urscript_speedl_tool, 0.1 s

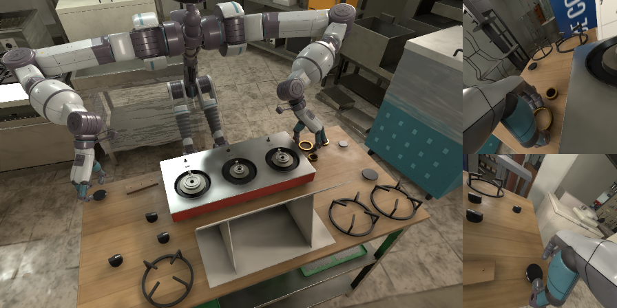R -518 782 614, 0 100 -1, -19 -1 -98, 32, tips 24 22 136, 24 94 137, 8 54 93. L 310 797 868, 0 100 0, -86 0 52, 56, tips 21 -17 153, 34 -93 155, 9 -94 154. Base. Camera 817, -2 70 71, 100 2 0

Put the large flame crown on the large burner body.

speedl(in_tool([0.000, 0.000, 0.000, 0.00, 0.00, 0.00]), a=5) # right
rq_move(186) # right
set_thumb([0.000, 0.000, 0.000]) # right
set_index([0.000, 0.000, 0.000]) # right
set_middle([0.000, 0.000, 0.000]) # right
speedl(in_tool([0.000, 0.000, 0.000, 0.00, 0.00, 0.00]), a=5) # left
rq_move(173) # left
set_thumb([0.001, -0.032, -0.003]) # left
set_index([0.008, 0.027, -0.004]) # left
set_middle([0.000, 0.032, -0.005]) # left
set_base([0.000, 0.000, 0.00])
